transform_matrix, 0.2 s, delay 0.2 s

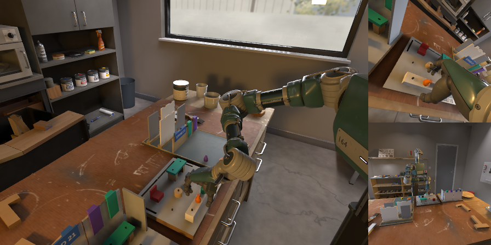R 470 -72 75, 3 -1 -100, 77 -64 3, 63, tips 15 7 124, 24 86 125, 6 86 126, -10 40 66, -21 39 59. Base. Camera 536 458 656, -2 -87 -49, -100 0 2
matrix: 0.639 0.768 0.030 0.470 0.769 -0.639 -0.009 -0.072 0.012 0.029 -1.000 0.075; gripper: 0.063; thumb: 0.015 0.007 0.124; index: 0.024 0.086 0.125; middle: 0.006 0.086 0.126; ring: -0.010 0.040 0.066; little: -0.021 0.039 0.059
base: 0.000 0.000 0.000

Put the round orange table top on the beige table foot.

matrix: 0.594 0.804 0.029 0.464 0.804 -0.594 -0.006 -0.082 0.013 0.027 -1.000 0.103; gripper: 0.064; little: -0.022 0.039 0.059
